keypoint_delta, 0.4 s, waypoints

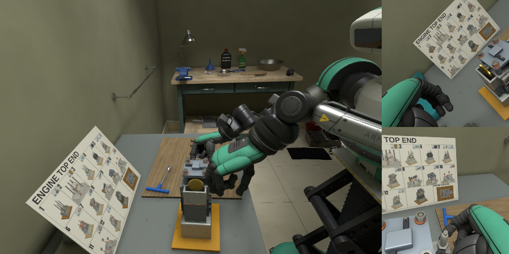R 8 445 602, -29 88 -37, -77 1 63, 3, tips 14 35 123, 19 62 126, 7 43 70, -10 40 62, -21 40 55. L 70 333 365, 2 100 0, 98 -2 -22, 24, tips 15 -28 124, 24 -66 125, 6 -67 125, -10 -40 66, -21 -39 59. Base. Camera 646, -2 44 90, 100 4 0

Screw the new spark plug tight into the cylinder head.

R483500510543499487523499477t499495500i503505500m500500500r500500501l500500500 L501499501503501499494501501t500500500r500500500l500500500 B500500500
